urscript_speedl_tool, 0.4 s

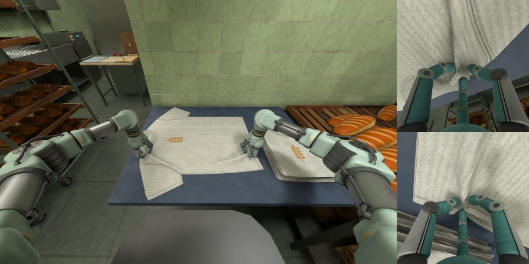R 283 578 461, 0 100 0, 0 0 100, 21, tips 0 -15 147, 19 11 147, -17 10 147. L -301 578 458, 0 100 0, 1 0 -100, 27, tips 0 20 146, 21 -13 147, -17 -10 147. Base. Head 0 42. Camera 595, 0 67 74, 100 0 0

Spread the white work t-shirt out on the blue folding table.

speedl(in_tool([0.005, -0.001, -0.001, 0.00, 0.00, 0.00]), a=5) # right
rq_move(255) # right
set_thumb([0.000, 0.017, 0.000]) # right
set_index([-0.009, -0.004, -0.002]) # right
set_middle([0.013, -0.006, 0.000]) # right
speedl(in_tool([0.005, 0.000, 0.002, 0.00, 0.00, 0.00]), a=5) # left
rq_move(232) # left
set_thumb([0.000, -0.015, 0.000]) # left
set_index([-0.010, 0.006, -0.001]) # left
set_middle([0.011, 0.008, 0.001]) # left
set_base([0.000, 0.000, 0.000])
set_head([0.00, 0.00])
